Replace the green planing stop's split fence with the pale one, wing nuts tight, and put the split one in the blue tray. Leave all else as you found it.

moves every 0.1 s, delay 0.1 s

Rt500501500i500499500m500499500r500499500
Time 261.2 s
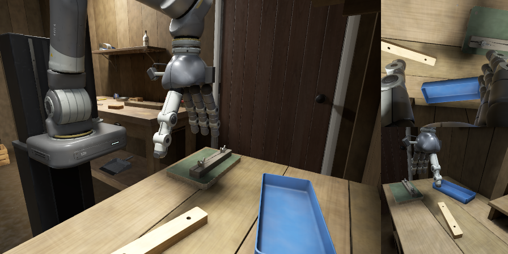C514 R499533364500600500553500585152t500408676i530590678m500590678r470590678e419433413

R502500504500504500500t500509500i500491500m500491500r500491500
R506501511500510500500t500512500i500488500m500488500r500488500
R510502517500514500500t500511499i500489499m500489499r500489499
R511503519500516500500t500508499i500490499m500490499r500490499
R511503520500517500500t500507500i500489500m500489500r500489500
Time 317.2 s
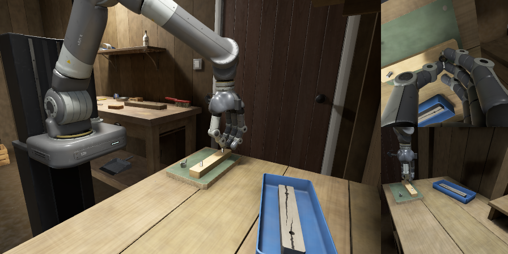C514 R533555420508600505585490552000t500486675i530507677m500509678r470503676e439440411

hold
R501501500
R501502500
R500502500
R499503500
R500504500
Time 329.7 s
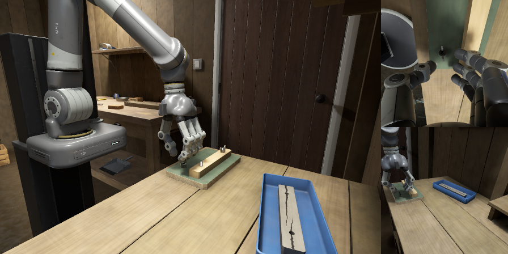C514 R494557401509599493580489441033t500471675i530527678m500527678r470527678e410430426

R500518500t500504500i500496500m500495500
R500515500t500504500i500496500m500495500r500496500
R500510500i500496500m500495500r500496500
R500506500t500503501i500496501m500495500r500496501
Rt500503501i500496501m500495500r500496501
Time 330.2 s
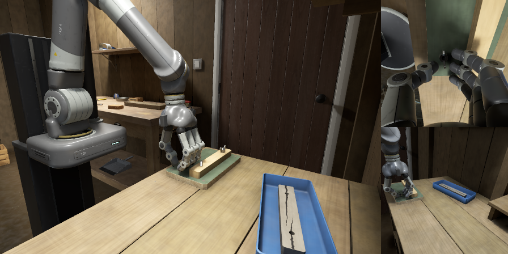C514 R494565401509599493581489443020t500476675i530521678m500520678r470521678e416431424

Rt500504500i500495500m500495500r500496500
Rt500505500i500494500m500495500r500494500
Rt500505500i500494500m500495500r500494500
Rt500504500i500494500m500495500r500495500
Rt500504500i500494500m500495500r500494500
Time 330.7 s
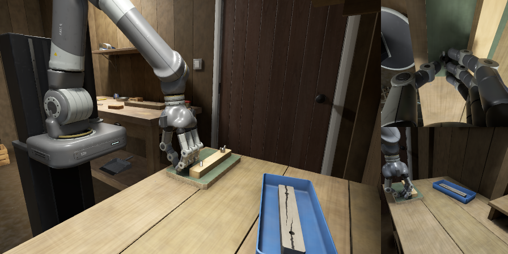C514 R494565401509599493581489443007t500482676i530514679m500512678r470514678e416431424

Rt500505500i500494500m500495500r500494500
Rr500494500
Rt500501500i500499499m500499499r500499499
Rt500503498i500498498m500497498r500499498
Rt500507497i500497498m500495498r500498498
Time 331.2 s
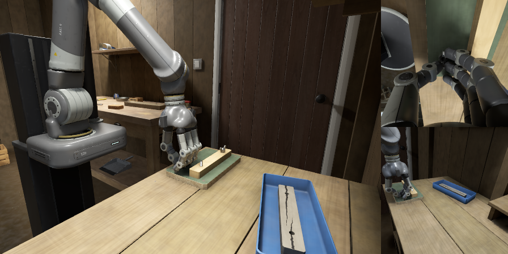C514 R494565401509599493581489443001t500485676i530508678m500509678r470508678e416431424

R500500500t500509496i500496498m500494497r500497498
R500497500
R500492500m500493498r500498500
R500485500m500493497
R500479500i500497499
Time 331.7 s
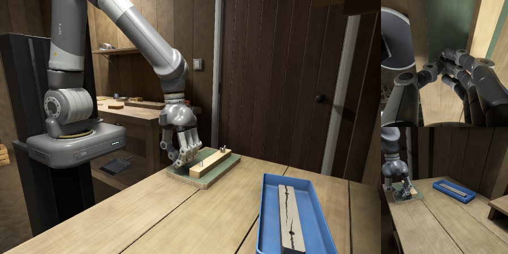C514 R494563401509599493581489443000t500487675i530507677m500509678r470505676e415431424

R500478500m500492497
R500482500
R500490500
hold
hold
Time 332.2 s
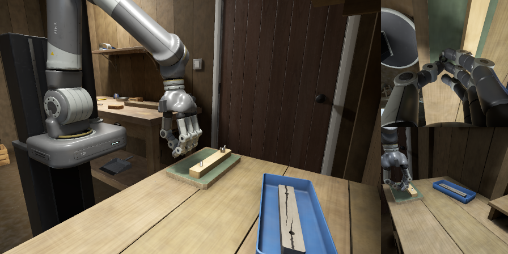C514 R494554401509599493581489443000t500487675i530507677m500509678r470504676e409429426

hold
R505500497500491500500
R509499495500481500500
R513499492500472500500
R517498491500465499500
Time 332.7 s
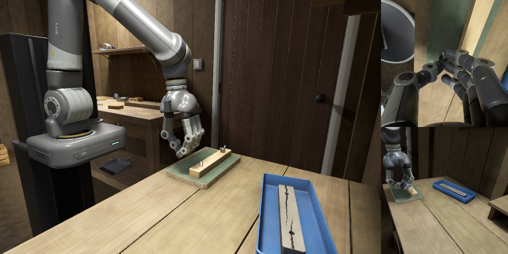C514 R496554400510599495591489460000t500487675i530507677m500509678r470504676e410430425

R518498490500462499500
R517499491500461500500
R516500491500464500500
R516501491500470500500
R516503491501476500500
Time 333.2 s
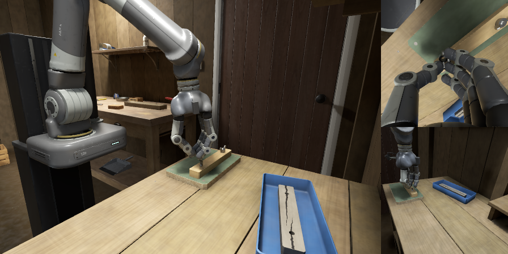C514 R506554395511599503596489527000t500487675i530507677m500509678r470504676e418432420

R517504491500480499500
R514504493500486499500
R506502497500493500500
hold
hold
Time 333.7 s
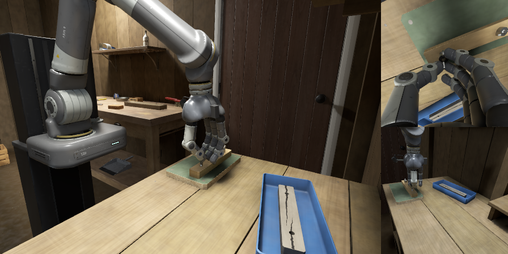C514 R512555391510599506585489552000t500487675i530507677m500509678r470504676e426434415

Ri500498500m500491497
R499501500
R499502500
R500503500
R500504500
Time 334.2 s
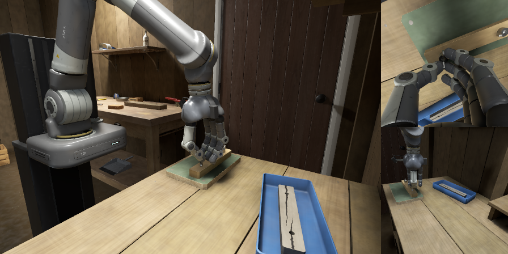C514 R512556391510599506585488552000t500487675i530507678m500509678r470504676e426434415

R500505500
R500505500
R500505500
R500503500
hold
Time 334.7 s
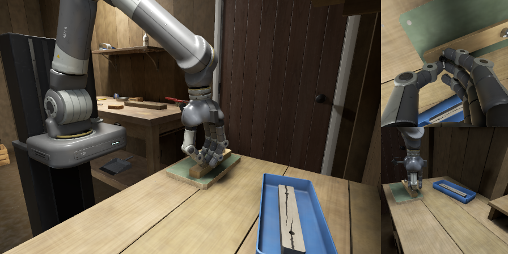C514 R512558391510599506585488552000t500487675i530507678m500509679r470504676e427435414

hold
Rt500506498m500493497r500499500
Rt500502499i500499500m500498499r500499500
Rt500499500i500501500m500501500r500501500
Rt500498500i500502500m500502500r500503500
Rt500497500i500504500m500503500r500505500
Rt500496500i500505500m500504500r500505500
Rt500487500i500515500m500513499r500516501
Rt500486501i500517500m500515500r500519502
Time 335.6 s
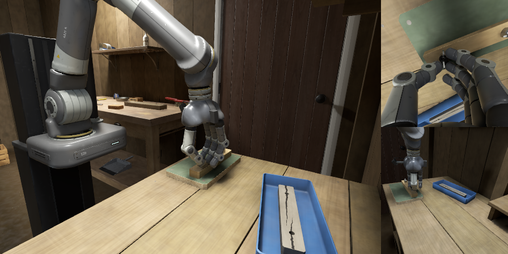C514 R512558391510599506585488552006t500483675i530511678m500512679r470508676e427435414

Rt500490501m500512500
Rt500495500
Rr500504500
hold
R499500502499500501500r500501500
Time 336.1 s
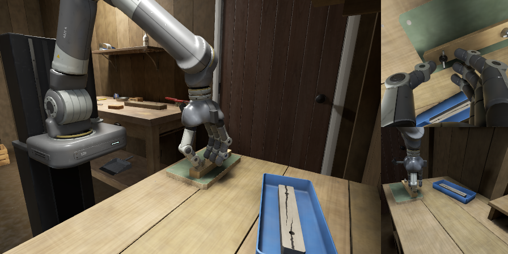C514 R512558391510599506585488552033t500471676i530528678m500527679r470527678e427435414

R497500510496500505500
R496499518494500509500
R498499521496500507500
R502500520498500503500
R508501517
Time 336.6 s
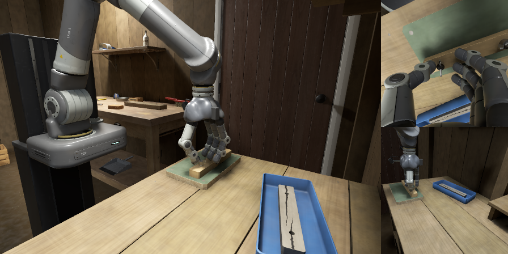C514 R511558398501600500585499552033t500471676i530528678m500527679r470528678e429435417

R515501514
R521500506
R523500495
R517500482t500503500
R509501472500499499500t500503500
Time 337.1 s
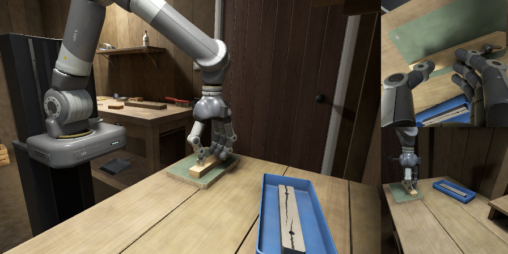C514 R518558403499600500586501551035t500469676i530528678m500527679r470528678e436438417

R493501476
R482501483
R476501496t500496501
R477501508t500494502
R487501519t500493502
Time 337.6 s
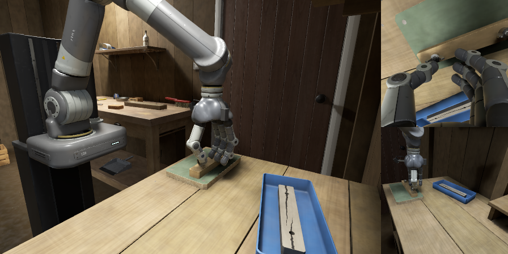C514 R515558394500600500585500552029t500475675i530528678m500527679r470528678e433437415

R499501525t500494501
R512501520
R521500511
R523500498t500503500
R520500485t500505499
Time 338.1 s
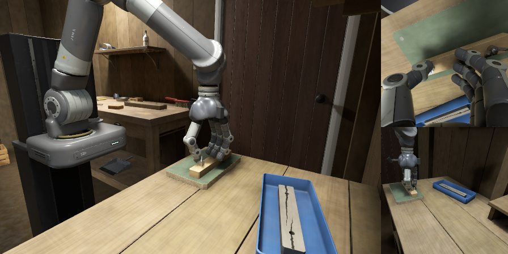C514 R516559403500600500586500552040t500464677i530528678m500527679r470528678e434437417

R511501473t500506499
R501501466t500505499
R484502479
R476501493t500498501
R477501507t500496501
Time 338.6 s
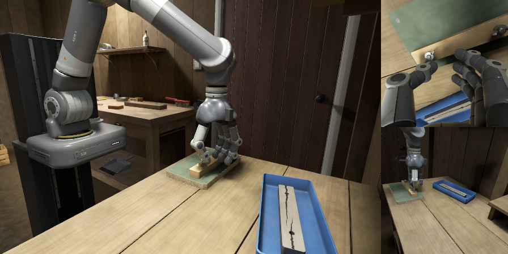C514 R518559394500600500586500551030t500474675i530528678m500527679r470528678e436438414

R484501518t500495502
R497501524t500495502
R509501522
R519501512
R524500501t500502499
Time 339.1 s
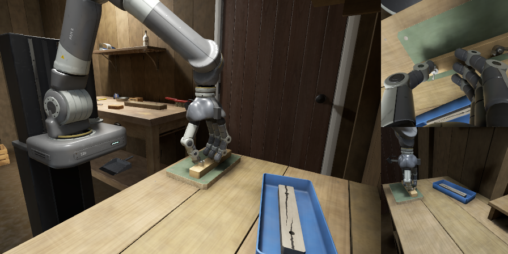C514 R513559402500600499585500552037t500467677i530528678m500527679r470528678e432436418

R521500487t500504499
R513501475t500505498
R499501470
R485501478
R477501492
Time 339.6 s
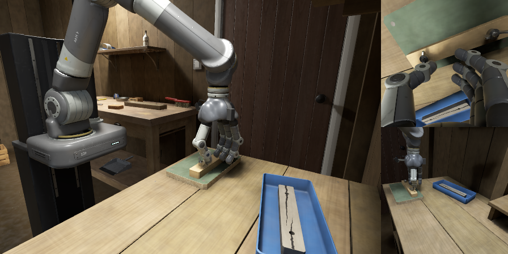C514 R520559396500600500586500552031t500473675i530528678m500527679r470528678e437439414

R476501504t500496501
R483501516
R493501523t500495502
R507501522
R518500516
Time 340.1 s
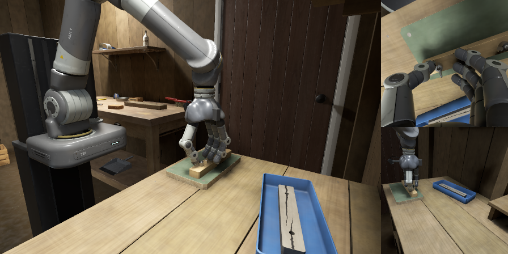C514 R511559399500600499585500552035t500469676i530528678m500527679r470528678e431436417

R523500503
R522500490t500504499
R513501477t500504499
R504501469t500504499
R489501477t500501500
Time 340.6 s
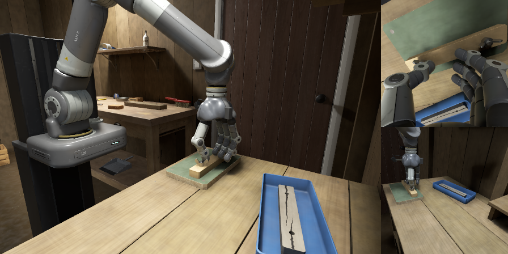C514 R520559400499600500586501551034t500470676i530528678m500527679r470528678e437439415

R481501486t500498501
R485501494t500496501
Rt500495501
Rt500495501
hold
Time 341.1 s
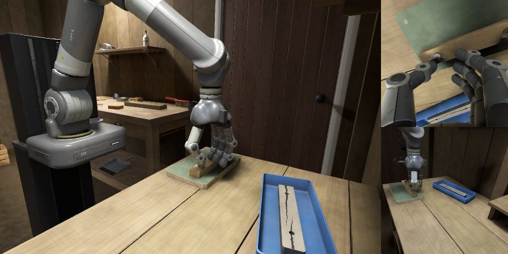C514 R515559393500600500585500552032t500473675i530528678m500527679r470528678e434437414

Rt500496501
hold
R498500500500502500500t500504500i500495500m500494499r500495500
R493500502500505500500t500505500
R489500504500510499500t500505500i500495500m500494500r500495500
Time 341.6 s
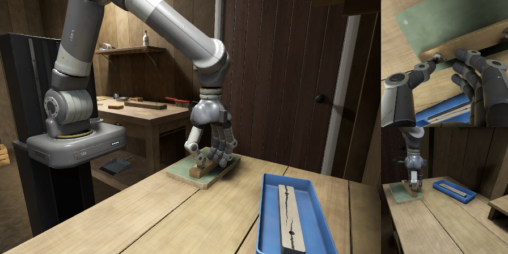C514 R515559393500600500586500551032t500471676i530527678m500526678r470527678e434437414

R488500505501518498500t500505500i500495500r500496500
R490501504502525497500t500503498i500498499m500499499r500498499
R493501502501532497500
R496500500500537497500t500505498i500497499m500497499r500497499
R499500500500539498500t500505500r500497500
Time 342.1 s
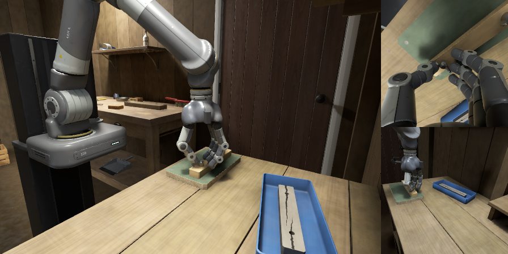C514 R510560395504600500599496515020t500477675i530521677m500521677r470521677e429435417

R500499500500540499500t500506500i500497500m500496500r500497500
R500499500500540500500t500505499i500498500r500498500
R500500500500540500500t500506498i500497499m500496499r500497499
R501500500500540500500t500507498i500496499m500495499r500497499
R501500499500540500500t500507498
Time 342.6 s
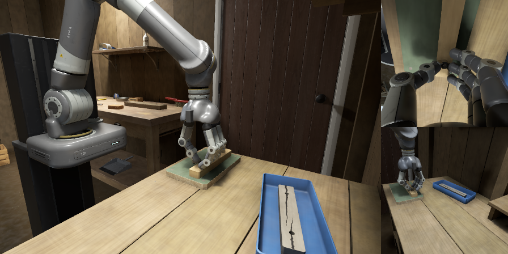C514 R509560395504600497582495443014t500481674i530517677m500518678r470517677e429435420

R501500499500539500500t500505498
R500500499500538499500t500503499i500501500m500497499
R500500499500535499500t500501500i500502501m500498500r500501501
R500500499500531500500t500501500i500503501m500499500r500502501
R500500499500527500500t500501500
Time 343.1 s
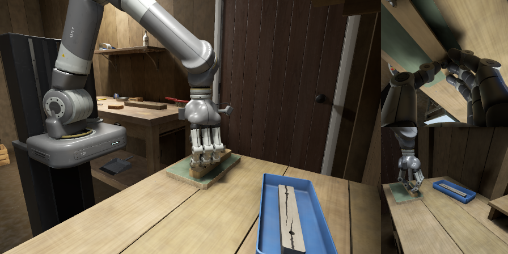C514 R510560395502600495523494403014t500481675i530515676m500518678r470515676e430435423

R500500499500522500500t500501500i500502501r500502501
R500500499500517500500t500501500m500499500
R500500499500511500500t500500499
R500500499500506500500t500500499
Rm500499499
